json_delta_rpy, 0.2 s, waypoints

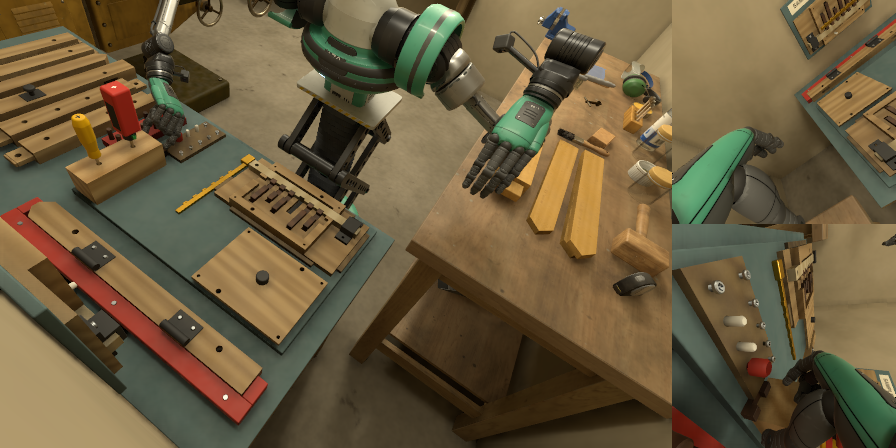R 478 -269 866, 69 0 -72, 0 100 0, 40, tips 15 9 125, 15 84 126, 6 44 74, -10 40 66, -21 40 59. L 314 441 1141, 0 0 -100, -100 1 0, 96, tips 15 12 123, 21 -106 124, 4 -106 125, -13 -107 122, -28 -104 102. Base. Camera 907 410 1515, -61 -20 -77, -54 82 21

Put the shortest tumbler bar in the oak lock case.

{"right": {"position": {"x": -0.2, "y": 1.4, "z": -21.3}, "grip": 0.41, "thumb": {"thumb_x": 0.1, "thumb_y": 0.6, "thumb_z": 0.0}, "index": {"index_x": 0.0, "index_y": 0.2, "index_z": 0.0}, "middle": {"middle_x": 0.4, "middle_y": 0.1, "middle_z": -0.5}, "ring": {"ring_x": 0.0, "ring_y": 0.0, "ring_z": 0.2}, "little": {"little_x": -0.1, "little_y": -0.5, "little_z": 0.1}}, "left": {"position": {"x": 0.0, "y": 0.3, "z": -0.1}}, "base": {"forward": 0.0, "left": 0.1, "turn_left": 0.0}}
